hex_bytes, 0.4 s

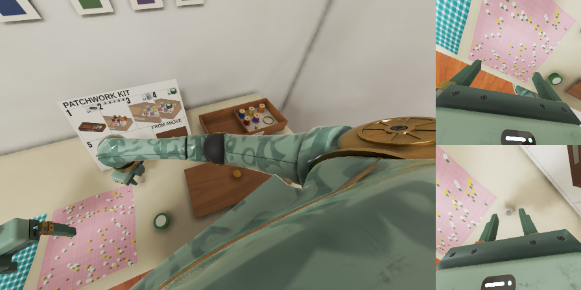R -317 541 233, -17 98 5, 26 -1 97, 44. L -427 433 -1, 0 100 0, 81 0 59, 110. Base. Head -36 54. Camera 592, 0 81 58, 100 0 0

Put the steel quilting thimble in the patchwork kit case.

7CB7FA92180080080099E800800800800800800000800800800800800
